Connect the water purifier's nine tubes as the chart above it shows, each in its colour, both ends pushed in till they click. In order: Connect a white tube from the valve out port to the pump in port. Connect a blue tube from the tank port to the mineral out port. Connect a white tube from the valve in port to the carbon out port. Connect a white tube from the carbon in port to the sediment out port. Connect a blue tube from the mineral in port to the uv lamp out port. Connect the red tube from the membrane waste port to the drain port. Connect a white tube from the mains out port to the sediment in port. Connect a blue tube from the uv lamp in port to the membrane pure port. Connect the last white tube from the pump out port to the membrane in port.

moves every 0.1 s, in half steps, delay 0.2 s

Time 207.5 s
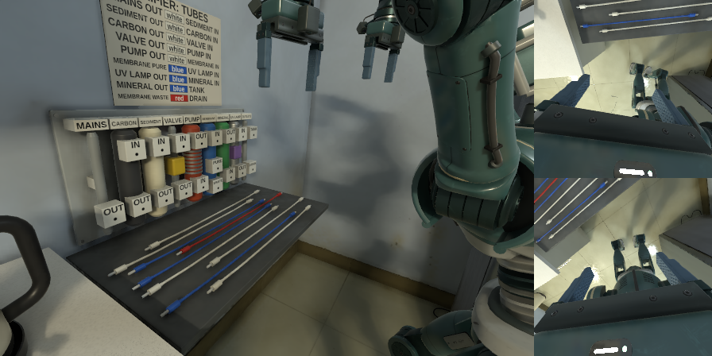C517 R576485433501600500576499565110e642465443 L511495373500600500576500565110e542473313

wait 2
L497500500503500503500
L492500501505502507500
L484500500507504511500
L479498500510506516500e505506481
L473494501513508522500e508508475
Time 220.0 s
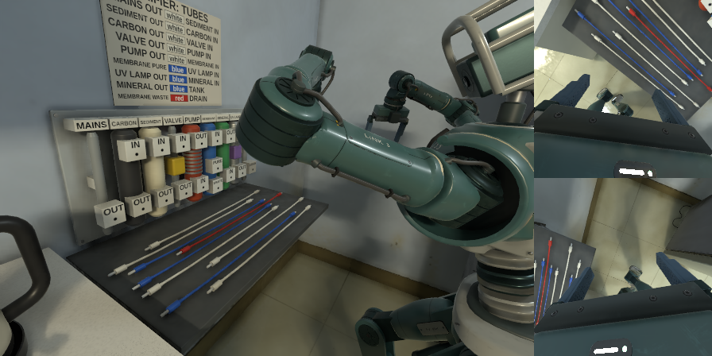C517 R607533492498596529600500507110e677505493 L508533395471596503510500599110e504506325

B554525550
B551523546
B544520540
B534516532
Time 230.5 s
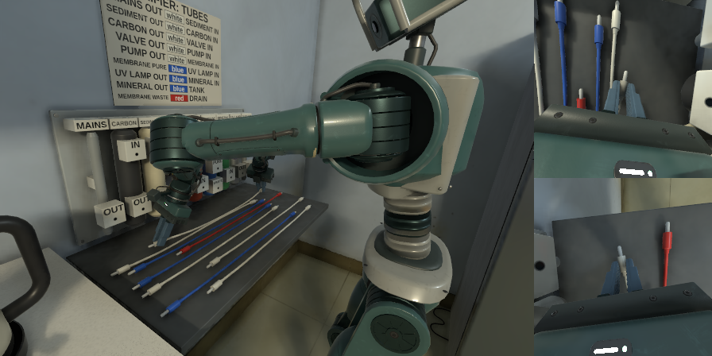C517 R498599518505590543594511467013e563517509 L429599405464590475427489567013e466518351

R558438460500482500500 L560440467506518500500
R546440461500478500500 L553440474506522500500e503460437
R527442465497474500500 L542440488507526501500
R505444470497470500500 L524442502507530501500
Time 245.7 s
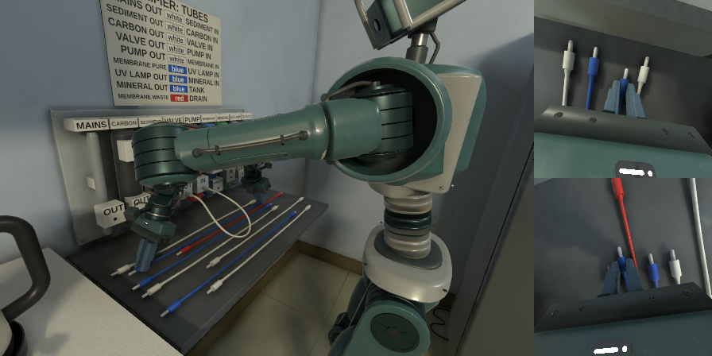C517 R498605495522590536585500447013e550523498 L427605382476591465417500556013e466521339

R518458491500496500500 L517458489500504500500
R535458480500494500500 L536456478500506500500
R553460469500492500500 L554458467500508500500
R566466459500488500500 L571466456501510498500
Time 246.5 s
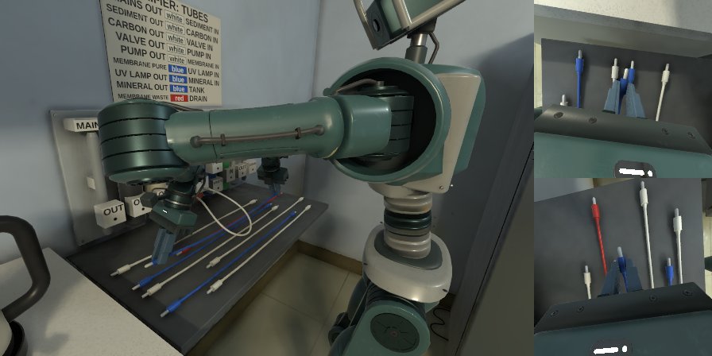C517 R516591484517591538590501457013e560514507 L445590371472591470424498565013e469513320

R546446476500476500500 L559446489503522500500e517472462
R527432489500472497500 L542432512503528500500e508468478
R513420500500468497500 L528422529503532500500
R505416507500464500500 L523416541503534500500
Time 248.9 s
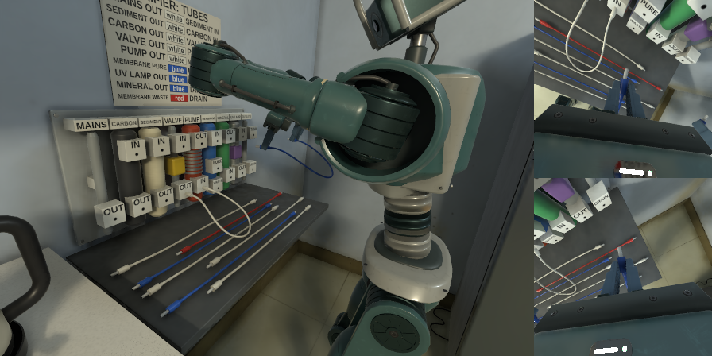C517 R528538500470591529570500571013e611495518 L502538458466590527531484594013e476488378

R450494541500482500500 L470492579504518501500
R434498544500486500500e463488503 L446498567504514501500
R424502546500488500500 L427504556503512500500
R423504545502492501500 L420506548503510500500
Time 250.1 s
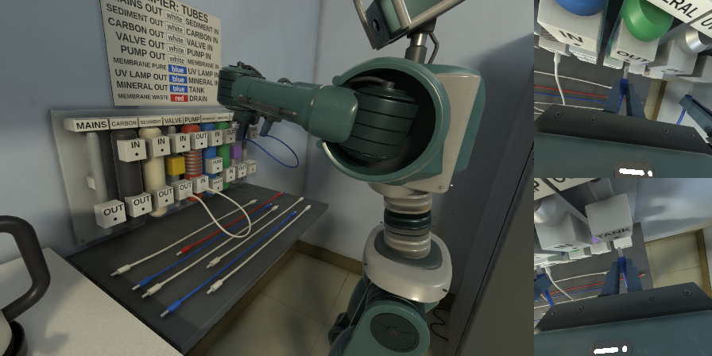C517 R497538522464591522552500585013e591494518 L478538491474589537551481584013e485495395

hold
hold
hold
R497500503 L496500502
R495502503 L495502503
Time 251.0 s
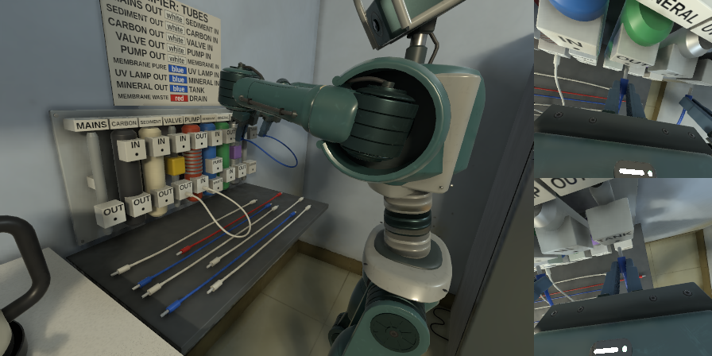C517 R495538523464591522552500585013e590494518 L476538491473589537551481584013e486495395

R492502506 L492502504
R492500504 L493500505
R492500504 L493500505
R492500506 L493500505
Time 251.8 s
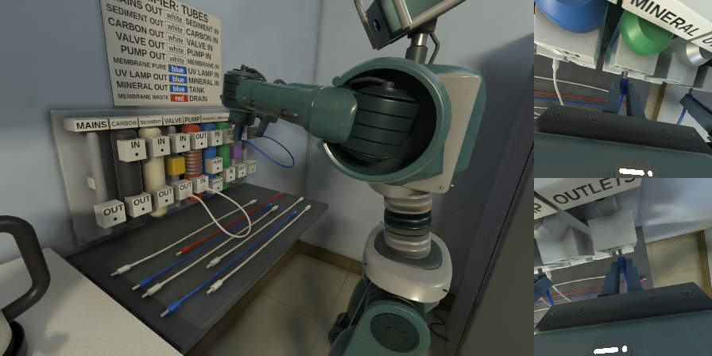C517 R492539524464591521552500585013e587495517 L473539493474589537551481584013e487496397

hold
hold
R492498506 L488498505502498504500
R485498511502500504500 L482498509503498505500
R481500513503500505500 L480498512
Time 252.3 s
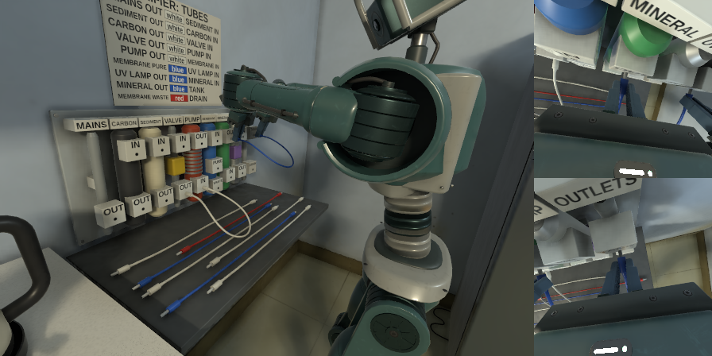C517 R492539525465591521552500586013e586495517 L473539493474589537551480584013e487496397

R484500513 L480498512
R480500514503502505500 L476498513503498505500
R476500516 L471500515506498508500
R479500516503500505500
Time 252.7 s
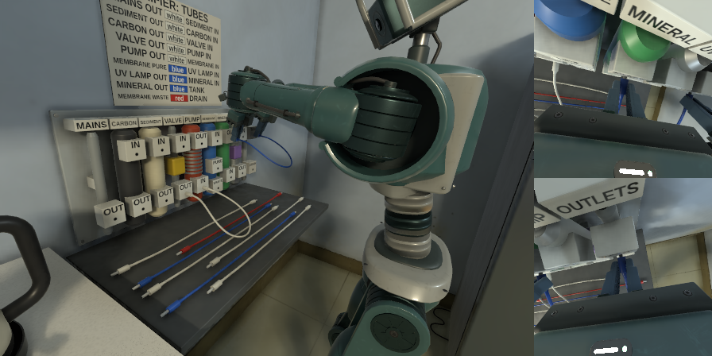C517 R490539525464591521552500586013e585495517 L472539494473589536551481584013e489497399

L480498512505500504500
hold
hold
R493498505500500503500e506490500 L490498505503500503500
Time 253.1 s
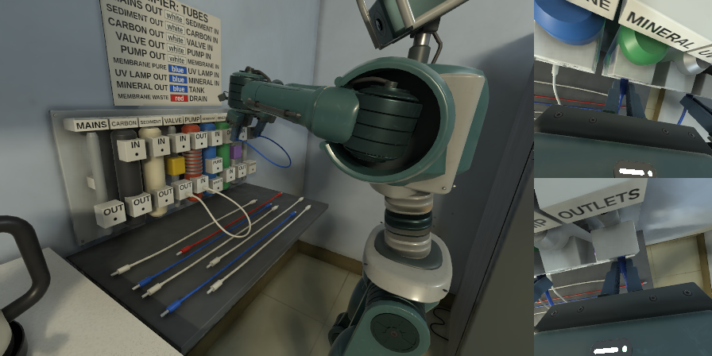C517 R489539526463590522551500586013e584495517 L471539495472589537551481584013e490497400

R503498500500500500500 L500498500503500500500
R504498498 L503496497501500498500
hold
hold
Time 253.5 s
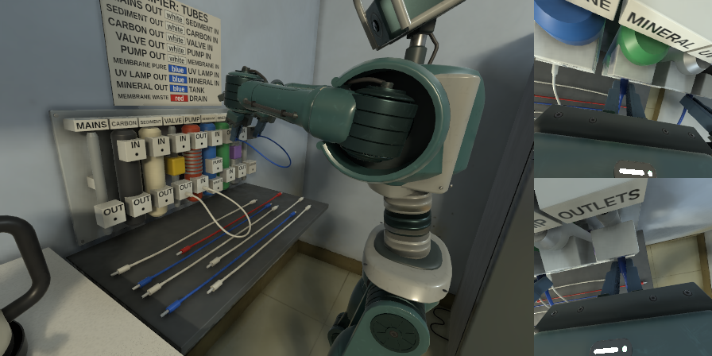C517 R489539526464591521551500586013e585494517 L471539495473589538551480583013e488497399

R503498500500502500511 L501498498500498500511
hold
hold
hold
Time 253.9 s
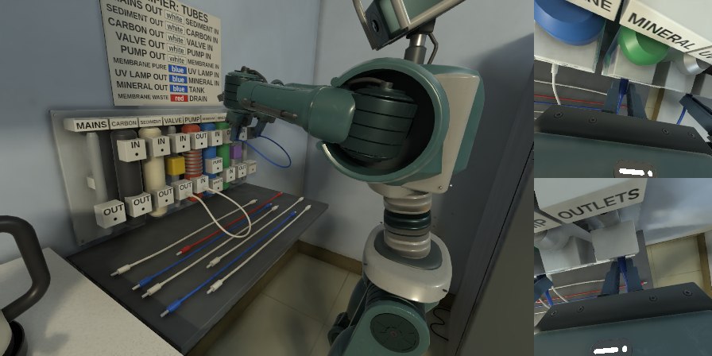C517 R489539526463591522552500586018e585494517 L471539494473589537551480584020e488497398

R500500500 L498500499
R503494497 L503494497
R511488493 L509488492
R522480487 L521480484
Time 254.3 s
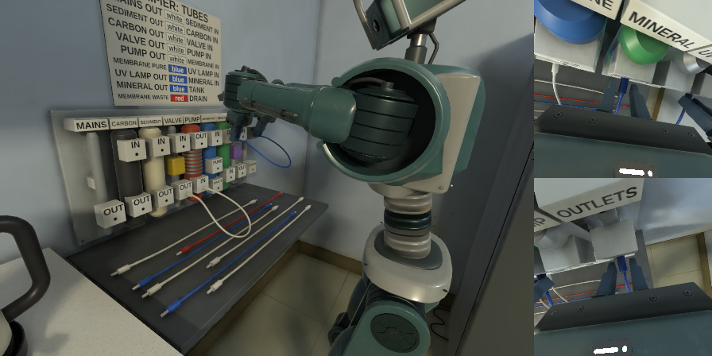C517 R490539526464591522552500585024e585494517 L471539494473589537551480584024e488496398

R536474478500504500500 L533474473499496502500
R554476467500508500500 L551476462499492502500
R572480458500512500500 L567482455498488499500
R582488452498516499500 L579488449497486497500
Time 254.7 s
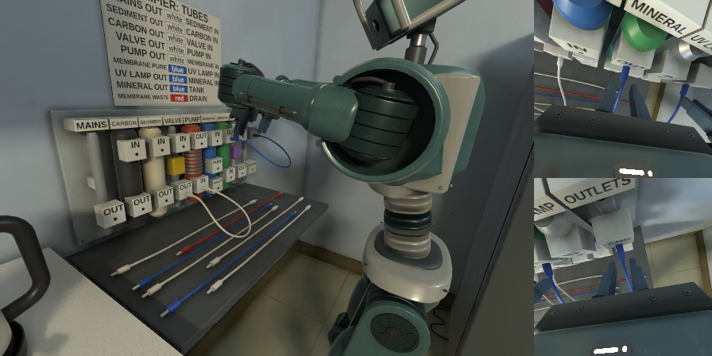C517 R496534522464590523554500584024e589493517 L477534490472589537549481585024e486493395

R588494449498518499500 L586494444496484499500
R582500449498520499500 L577500439496482499500
R575506451498522499500 L564506434496480499500
R557516457498522499500e524498497 L538516424496478499500
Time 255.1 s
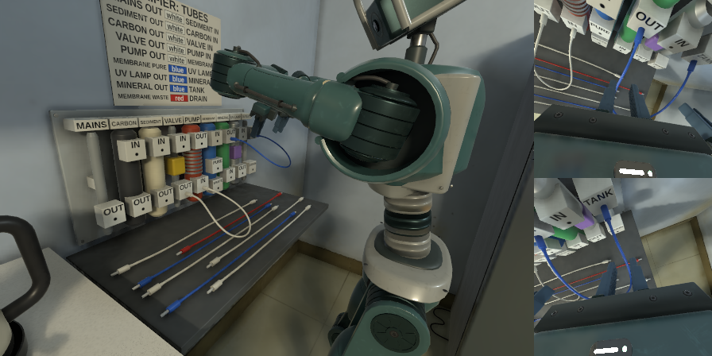C517 R514532512467590527563500577024e602493518 L494532478468589532540482590024e483488390

R539526463498524499500 L511526415496478499500
R524534465498526499500 L489534407494476498500
R514540468498528499500 L475540403494474498500
R510542472501528498500 L469544400494474498500
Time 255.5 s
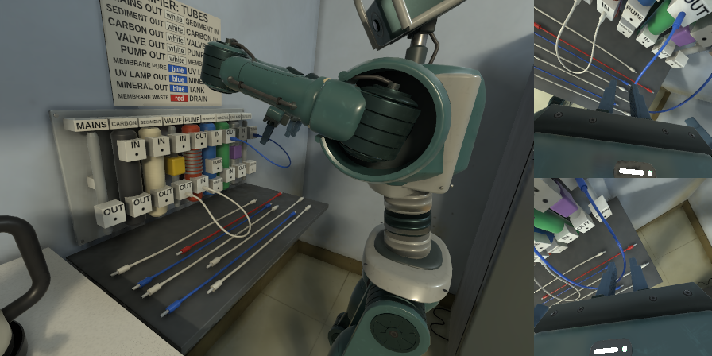C517 R525536503472590532576501565024e609493518 L500536461464590525525483595024e480486384

R510542472501526498500 L469544400496474499500
R510542469498526499500 L469544400496474499500
R512542471498526499500 L470542399494476498500
R512542471500526500500 L470542399494476498500
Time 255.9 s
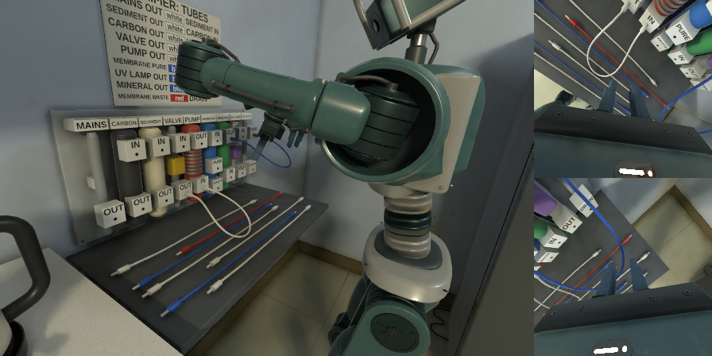C517 R528545496479590537588500548024e602494518 L493545440461591516506485599024e472489371

R512540471500528500500 L469542400496474499500
R512540471500528500500 L469542400496474499500
R510542469500526500500 L470542402496474499500
R507546470499526502500e454508493 L469546403494474500500
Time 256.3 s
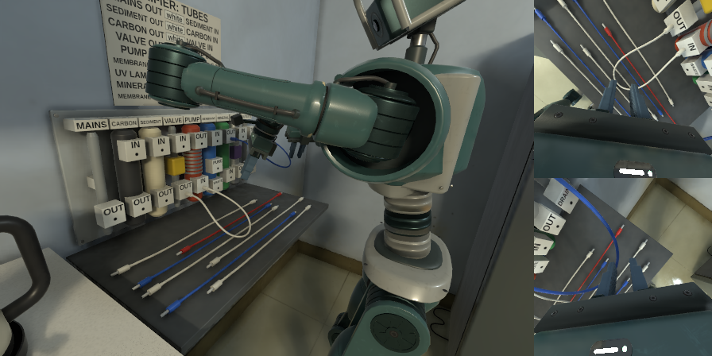C517 R530554490488591541596500529024e594496518 L486554418460591506487488598024e467493354

R506548471500526500500e450512492 L466550406494476500500
R499552473500526500500 L464554412494476498500
R493560474498526499500 L460558417496476499500
R491566477498528499500 L458564420496474499500
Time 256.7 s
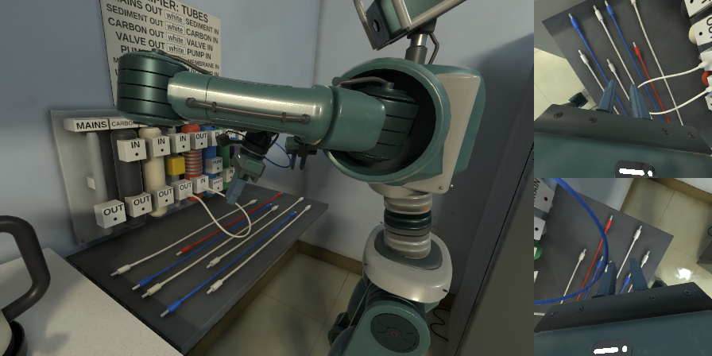C517 R532564483496590542600500509024e583498517 L479564397460592495469491595024e465499336

R489564475500526500500 L458564423496474499500
R489564475499526502500 L458566423496476499500
R488566474499526502500 L458566423497476500500
R487566476500526500500 L456566421497476500500
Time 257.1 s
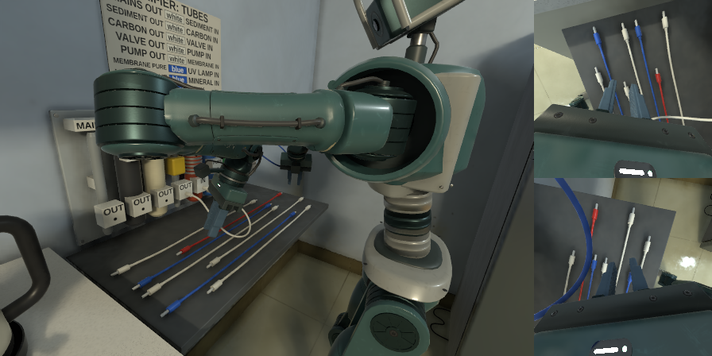C517 R530578478505591542599500489024e571506514 L469578380463592485451494587024e468506320

R485564477500526500500 L457562424496476499500e520510457
R483558483500524500500 L456556437496478499500
R475550492500522500500 L451546456497480500500
R462534507499518502500 L446534480497482500500
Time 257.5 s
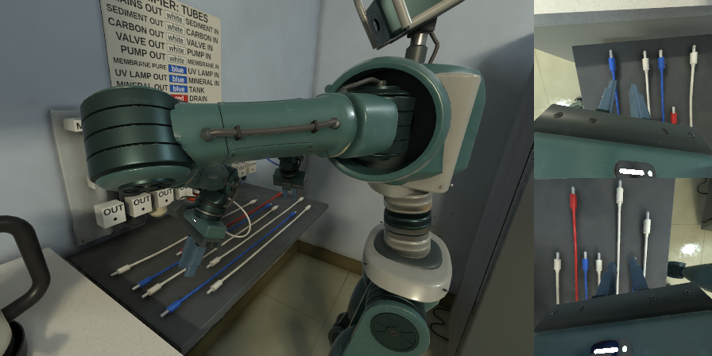C517 R527593473513591540595500469024e563516509 L460593363467591476436497577024e473510308

R452520520499516502500 L438520505499484502500
R443508530500514500500 L436508527500488500500
R437502538500512500500 L434502538498488499500
R435500540499510502500 L431500541497488500500
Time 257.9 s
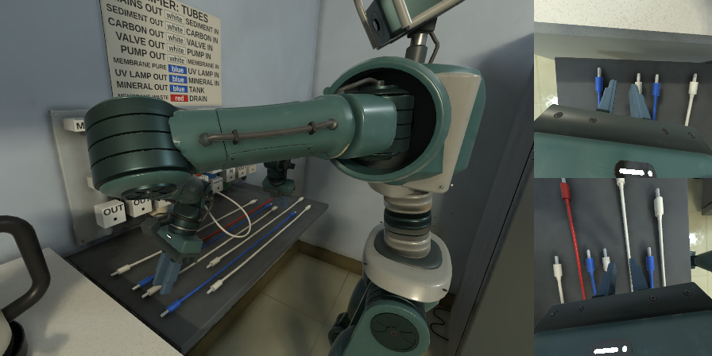C517 R518599475519591538590500456024e558521505 L447599360471591471427498568024e473513309

R437500541500510503500 L431500541499490502500
R435500540502512501500 L431500541500490500500
R435500540500512500500 L434500538500490500500
R442502535500510500500 L438500537499492502500
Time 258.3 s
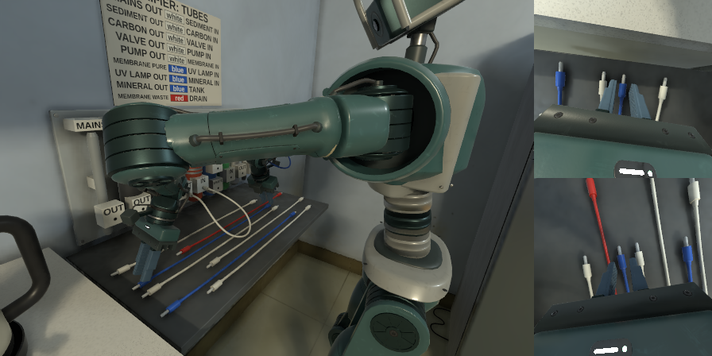C517 R504599484522591536585500448024e553522501 L432599369474591467421499561024e468514322

R450500531502508501500 L446500533499492502500
R465500523502506501500 L461500525500494500500
R477500515 L477500512500496500500
L490500505
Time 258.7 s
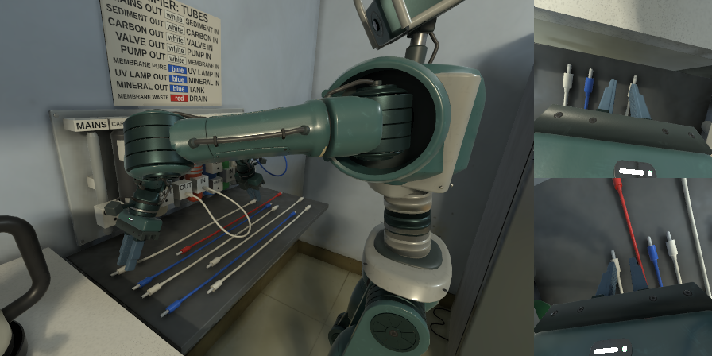C517 R492600491525591534581500442024e546523494 L420599377476590464417500556024e466517335

hold
R500500500
R499500502500502500500
hold
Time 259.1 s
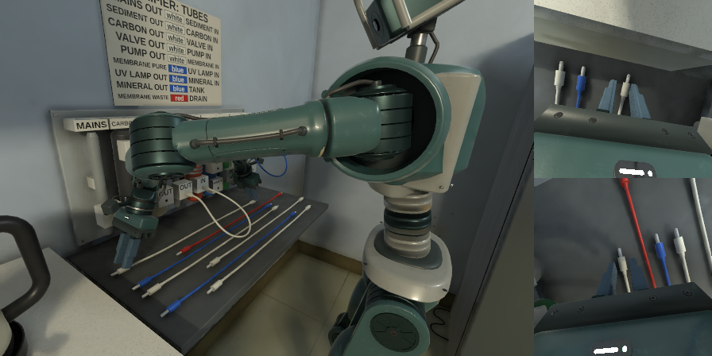C517 R490600492525591534581500441024e544523492 L418599378477590464416500555024e466518339

hold
hold
hold
hold
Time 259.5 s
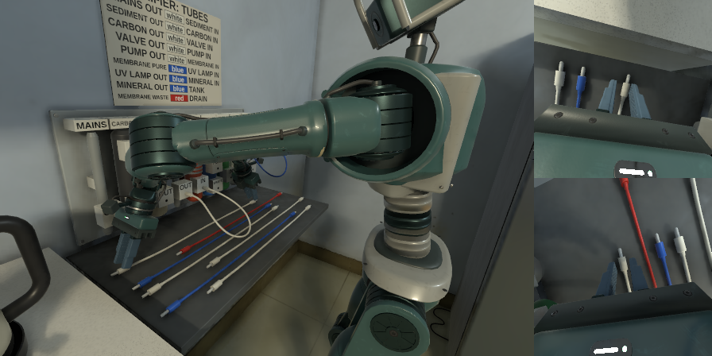C517 R490600492525591534580500440024e544523492 L418599378477590464416500555024e466518339

hold
L499500502
R500504500500498500500 L498504506500502500500
R500506500 L497506510500504500500
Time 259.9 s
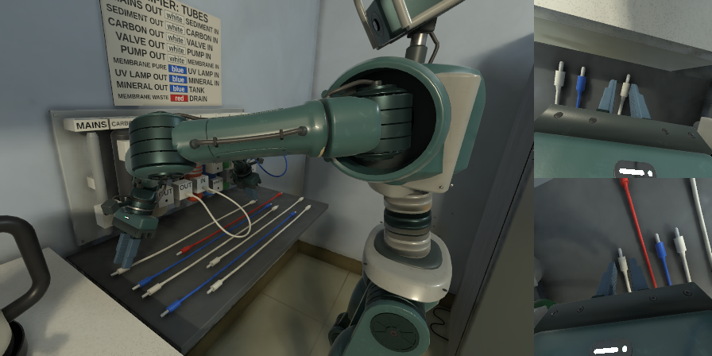C517 R490600492525591534580500441024e544523492 L418599378477590464416500555024e466518339

R500506500500498500500 L497506510
R500506500500498500500 L498506509502502501500
R500508500500498500500 L499508507
R500508500 L499508504500502500500
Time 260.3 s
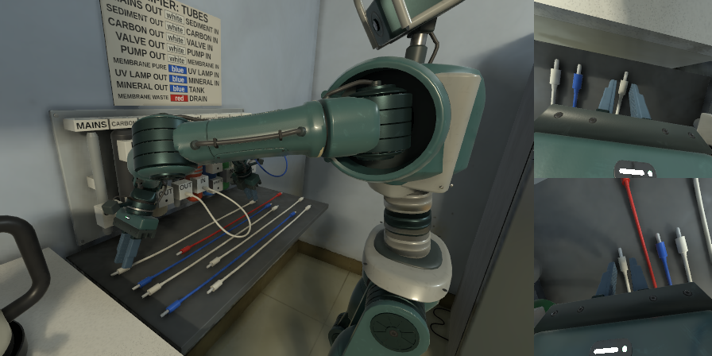C517 R489601492524591534581500442024e544524492 L417601380476590465417500556024e466519340

R499510502 L499510502
R499510502 L500510500
R500508500 L500508500
R500506500 L500508500
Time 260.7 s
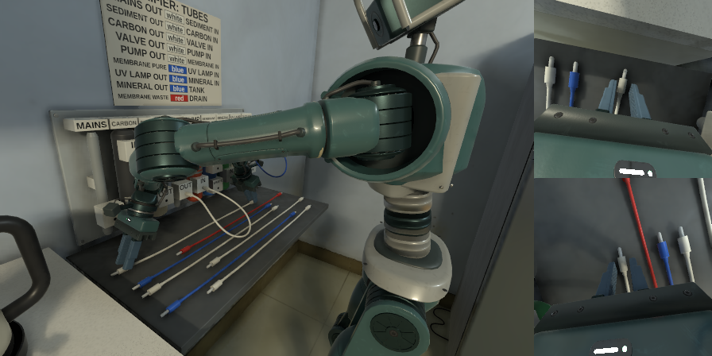C517 R489603492524591534582500442024e544525491 L417603381476590465418500557024e466520341

R500508500 L500508500
R500508500 L500508500
R500506500 L500506500
R500504500 L500504500
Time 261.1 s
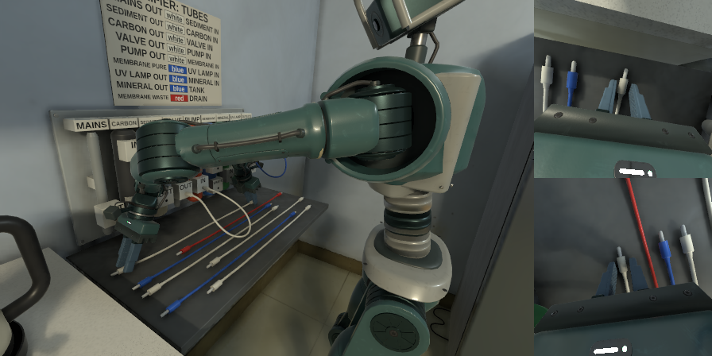C517 R489604492524591534582500442024e544526491 L417604381476590465418500557024e466521342

hold
R500502500500500500476 L500502500500500500476
hold
hold
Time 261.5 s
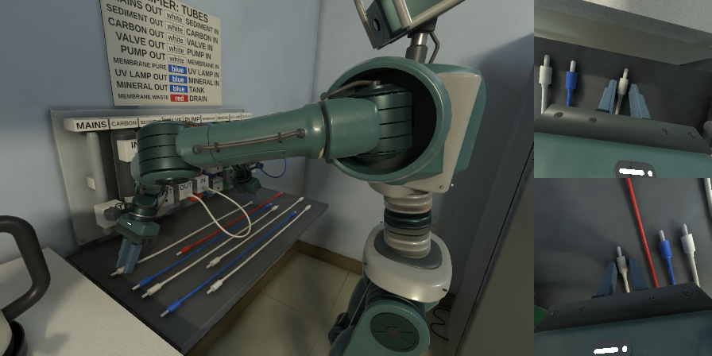C517 R490605492524591534582500442023e544526490 L417605381475590465418500557024e466521342

hold
hold
hold
R499496502 L500494500
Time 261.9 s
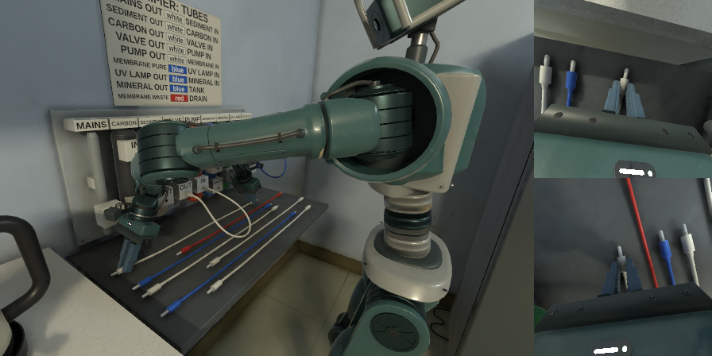C517 R490605492524591534582500442012e544526490 L417605381475590465418500557012e466521342

R500486500 L501486498
R507472498500498500500 L508472494500502500500
R516462493 L519462487
R531458482500496500500 L536458476500504500500e499464452
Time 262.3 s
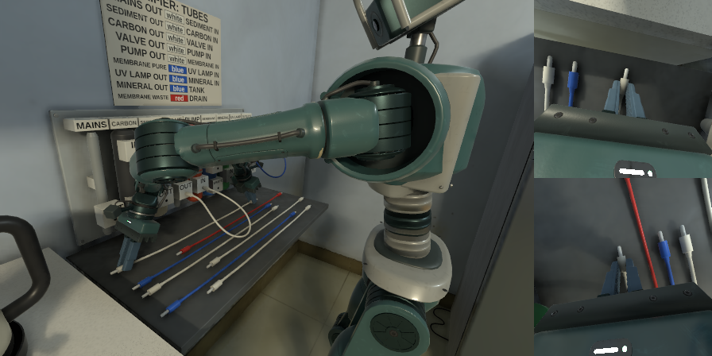C517 R490603492524591535582500442012e544525491 L417603381475590465418500557012e466520341

R547462472500492500500 L554462467500506500500
R563468462500490500500 L570468457498510499500
R574474455500490500500 L581474451500510497500
R578478451500488500500 L585478449500510497500
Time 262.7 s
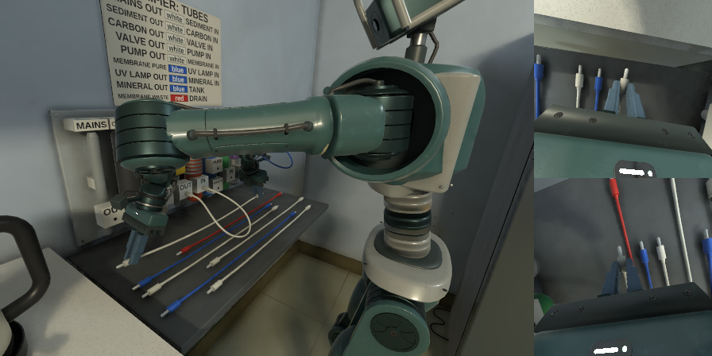C517 R498595488522591536585501447012e549520498 L427594375473590467421499561012e466513331

R578478451498488499500 L585478449498512499500
R574474453498486499500e523480519 L580474452500514500500
R566468456500484500500 L573470460500514500500
R545456462500480500500 L556462471498518499500
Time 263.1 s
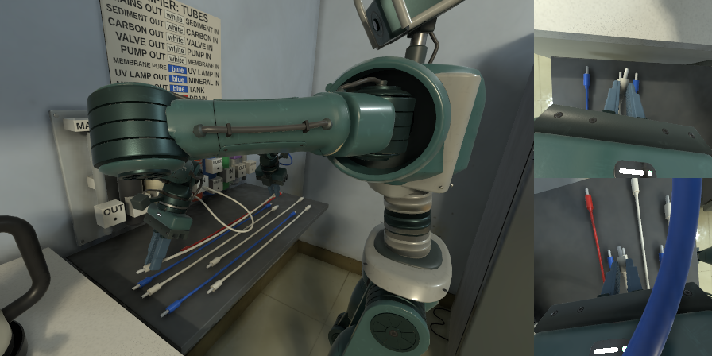C517 R514589477517591537589502455012e557517505 L445589364471591469427499568012e471509314

R524444468498474499500 L537454484498524499500
R505430473500470500500e500482500 L518446497498528499500e520478470
R491422477499466502500e501496498 L509440505500530500500e518476476
R482422477499466502500 L504438511500532500500
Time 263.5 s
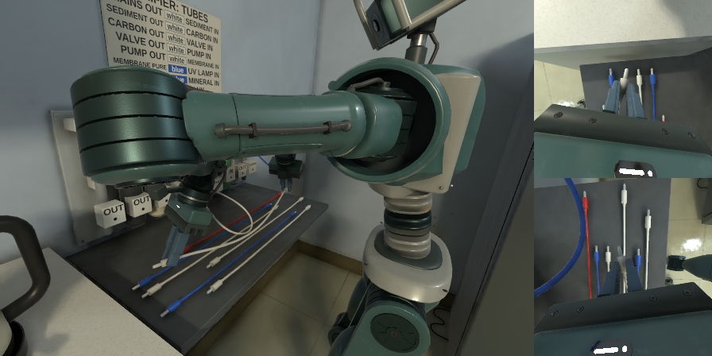C517 R523578470510591540596502471012e560511507 L455580358467591474438500579012e477507301

R479424475500464503500e485398487 L504442514500534500500
R474430465500464503500e477388475 L507452516500532500500
R468438454499466502500 L509462518500532500500
R463450445499466502500 L511474525498532499500
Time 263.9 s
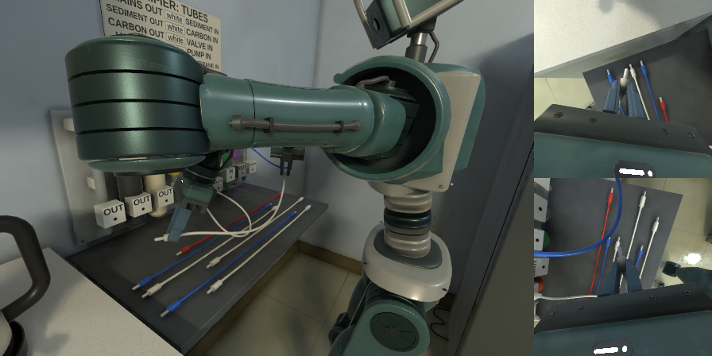C517 R519561464497591541600505498012e558501507 L457567361461590483459500591012e481503296

R457458440499464502500 L511482527500532500500
R455462433499464502500 L512488529501532498500
R454462430500466503500 L514490527501532498500e500490500
R452464433499464504500 L510492532500534500500
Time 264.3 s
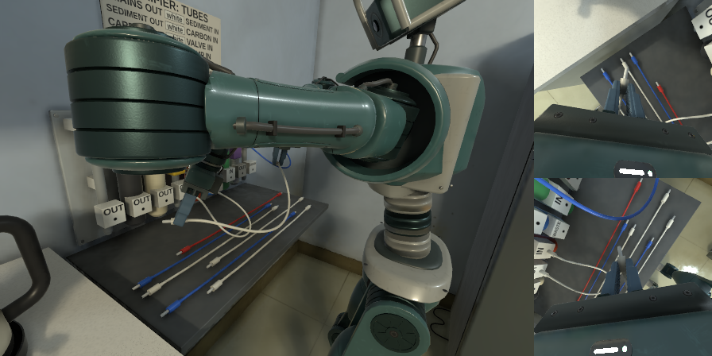C517 R511551452486591538597505524012e551491500 L459561366458590492483500598012e482502295

R447468439497464503500 L507496535500534500500
R438470443499466502500 L498506540501532498500
R430472446500466503500 L490514543501532498500
R425476452499464504500 L483520545502532501500
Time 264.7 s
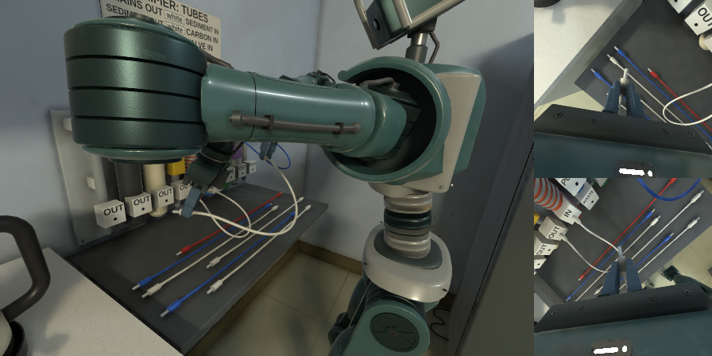C517 R500543438475591532587507549012e543487490 L461560373458591503508501600012e481500296

R422478456499464504500 L479524550502532501500
R422480463499466504500 L474526549500530500500
R419484471499468504500 L467526548500528500500
R421490491499474502500 L456526549503524500500e481498539
